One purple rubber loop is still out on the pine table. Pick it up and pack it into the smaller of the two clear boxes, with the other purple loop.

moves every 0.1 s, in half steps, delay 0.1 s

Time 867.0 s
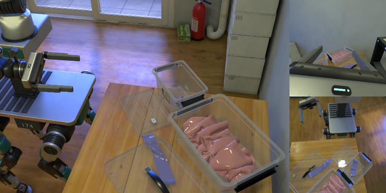C543 R430701496600507494493522403128e356610522

hold
R505506497501500504500
R513514495504500509495
R529526490508500520500
R542540486512502529496
R552550484517502538500
R557556483518504541496
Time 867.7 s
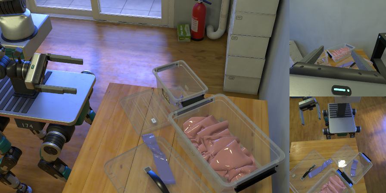C543 R434704495599516495491525404119e359609524

R559560482517504544500
R561562482517506544496
R561562484517508546500
R561562484515510546496
R560562486513512546500
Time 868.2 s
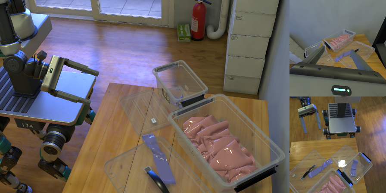C543 R446717492589545496479533408111e370605530

R562564486511512545495
R564566489511516545500
R564570489507518544495
R565572491503522544500
R567578492500524541495
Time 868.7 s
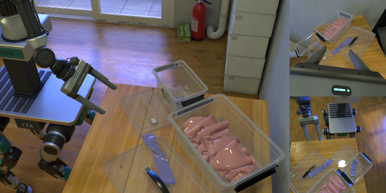C543 R459730489570572494461531413097e382606534

R571580494494528538500
R573586495491532535494
R574588499484532527500
R573590501477534520495e594568518
R562588505475532513500e547576469
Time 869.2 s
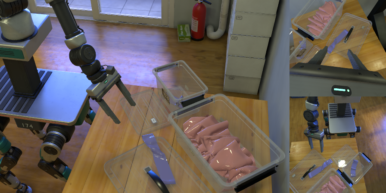C543 R474747488546587480439515422086e404615540

R556580504474528505500e522580441
R552572505476526499495
R552570505473524490500
R556576508469524483496
R553580509466522479500
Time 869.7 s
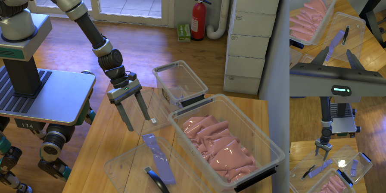C543 R485764489536583457424499435076e413632534

R549576512466518475500
R540562512472514476500
R527548510480510479500
R517528506486506487500
R505514503493502494497
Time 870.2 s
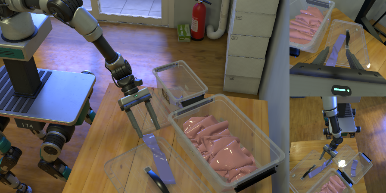C543 R495778491540566437416499446072e423654533

R502504500496500497497
hold
hold
hold
hold
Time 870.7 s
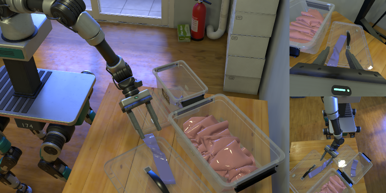C543 R496780491542563434416500447069e425658534

hold
R506512489
R513526478
R522546462500498500500
R529560451502496500500
R531564449
R526560454500496500500
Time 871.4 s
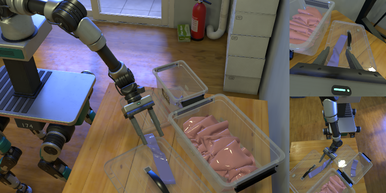C543 R499786486542563435416500446069e425665533

R520552465
R514542474
R512536484500498500500
R508530489
R506522493
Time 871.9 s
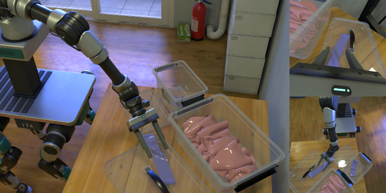C543 R503796479543563435417500445069e425677532

hold
hold
hold
hold
R500502502500500500460
R499504504500500500460
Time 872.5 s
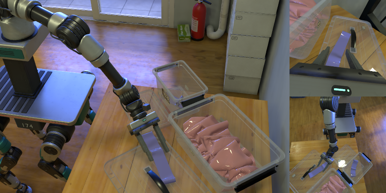C543 R504799478543563436417500444069e425681532

R499504504500500500460
R500502502500500500460
R500500500500500500490
R500500500500500500495
hold
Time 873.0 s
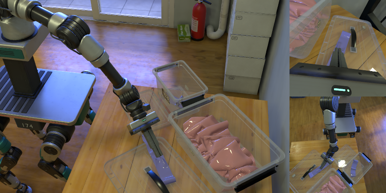C543 R504800479543563436417500444003e425681532

R500496500500500500494
R500480500
R500458498
R500428498
R501402496
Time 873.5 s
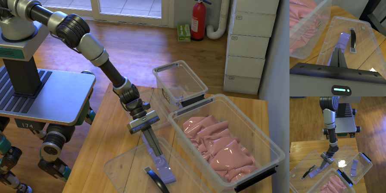C543 R504797479543563436417500444002e425678532

R500382498
R500374498
R500374498
R500382498
R500404500e487418516
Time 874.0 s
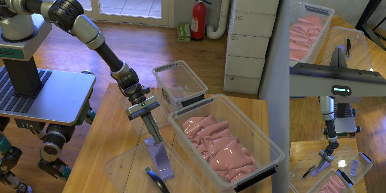C543 R504774478543563436417500444002e423658531

R500428500
R500458500
hold
hold
hold
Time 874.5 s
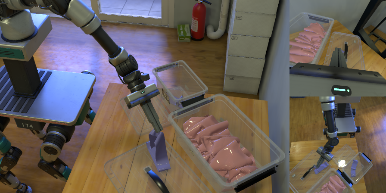C543 R504760478543563436417500444002e420645533

hold
hold
hold
hold
hold
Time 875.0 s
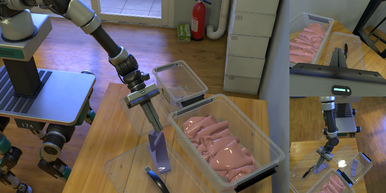C543 R504760478543563436417500444002e420645533

hold
hold
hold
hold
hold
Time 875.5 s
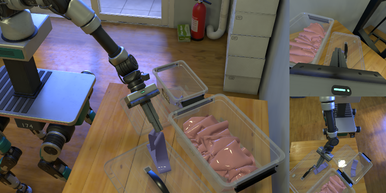C543 R504760478543563436417500444002e420645533

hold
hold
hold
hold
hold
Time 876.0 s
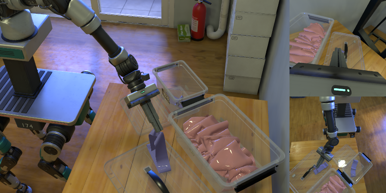C543 R504760478543563436417500444002e420645533

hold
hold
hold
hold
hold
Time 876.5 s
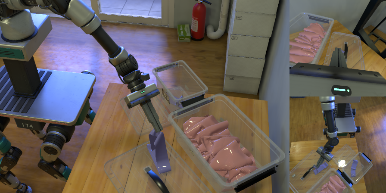C543 R504760478543563436417500444002e420645533

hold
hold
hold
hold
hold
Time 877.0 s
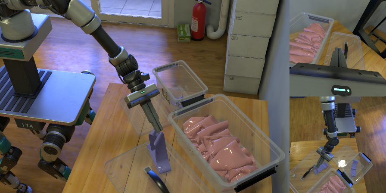C543 R504760478543563436417500444002e420645533

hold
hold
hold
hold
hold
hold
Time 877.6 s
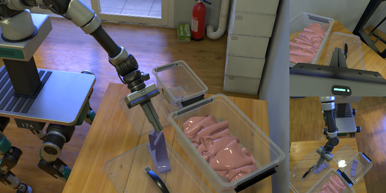C543 R504760478543563436417500444002e420645533

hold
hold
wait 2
R500480500
R500456500
R502420500
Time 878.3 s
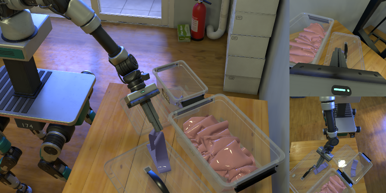C543 R504759478543563436417500444002e420645533

R502392500502498500500
R500372500
R500362500
R500358500
R500356500502498502500
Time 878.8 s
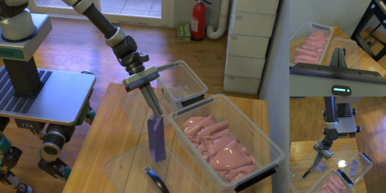C543 R504736478544564437418500443002e414629537

R500356502
R502356502
R506360511
R509362524500498500500
R515374546
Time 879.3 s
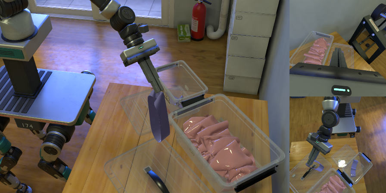C543 R504706479544565438418500443002e404612544

R521388568502496500500
R526414589
R533436605
R535462616502498502500
R538478620
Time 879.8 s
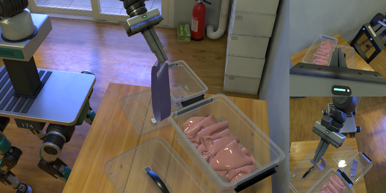C543 R509686495545565439419500441002e398604552

R538492622
R537496624
R537500624502498500500
R537500624
R539500625e534514532
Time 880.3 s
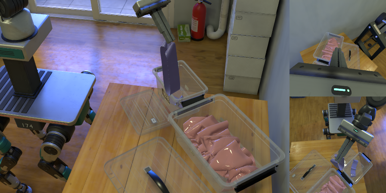C543 R516684520545566440420500440002e403603561

R539502625500498500500
R538510622500498500500
R536522620502498500500
R536544614504498503500
R534566603505498505500
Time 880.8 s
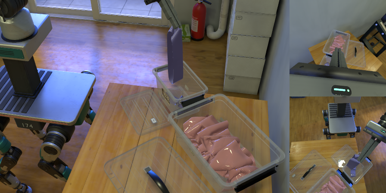C543 R524686546545567441421500439002e411607568

R528592583511498508500
R519610563514498511500
R512622539518500512500
R508628522518500512500
R504632511518500512500
